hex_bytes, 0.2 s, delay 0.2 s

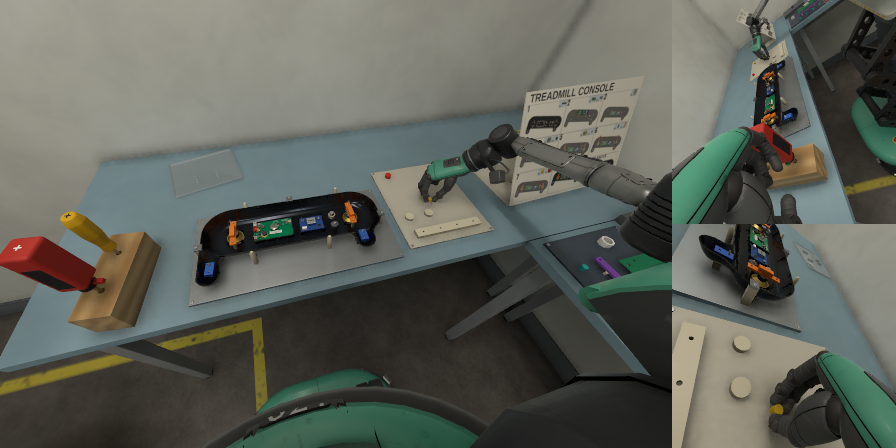R 289 499 498, 0 100 0, -96 0 27, 6, tips 15 35 125, 24 57 126, 6 55 126, -10 40 66, -21 39 59. L -521 293 96, 0 100 -1, -87 0 -49, 16, tips 17 -25 107, 17 -68 108, 6 -43 74, -10 -41 66, -21 -39 59. Base. Head -15 47. Camera 515, 2 79 62, 100 -2 0

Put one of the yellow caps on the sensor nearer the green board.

7FE7FF7DE800800800FFF8008008008008008008008008008018007EC7FF8007EE800800800800800800D72800800800800800800800800800800800800800800800800800800800800
